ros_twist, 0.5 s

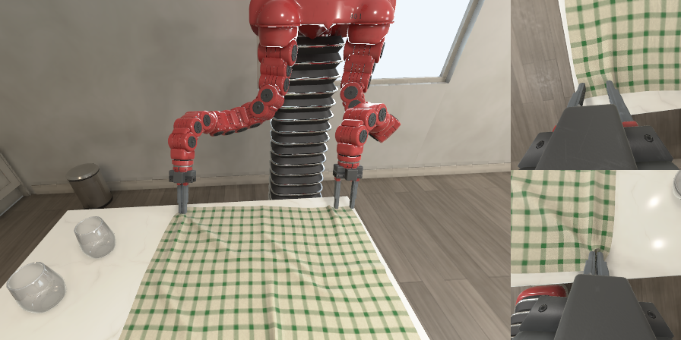R 517 -537 16, 48 -7 -87, -14 -99 1, 2. L 552 9 36, 30 -2 -95, -6 -100 0, 40. Camera 1119 -306 582, -82 3 -57, 5 100 -2

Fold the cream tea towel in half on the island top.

right_twist: {linear: {x: 0.000, y: 0.000, z: 0.000}, angular: {x: 0.00, y: 0.00, z: 0.00}}
right_gripper: {position: 0.004}
left_twist: {linear: {x: -0.009, y: 0.003, z: -0.026}, angular: {x: 0.02, y: -0.01, z: 0.12}}
left_gripper: {position: 0.040}
